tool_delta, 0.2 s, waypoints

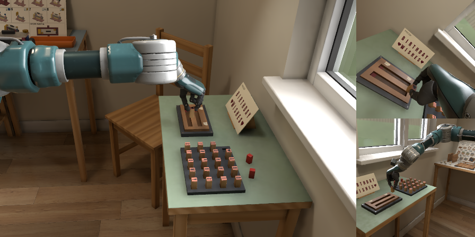R 66 593 1018, 0 100 0, 100 0 9, 4, tips 15 34 124, 16 60 125, 7 45 63, -10 43 56, -22 42 50. Base. Camera 687, 2 53 85, 100 -3 0

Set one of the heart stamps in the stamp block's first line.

R500495525500500499497t501507498i501493498m500500500r500500500l501499501 B500500499
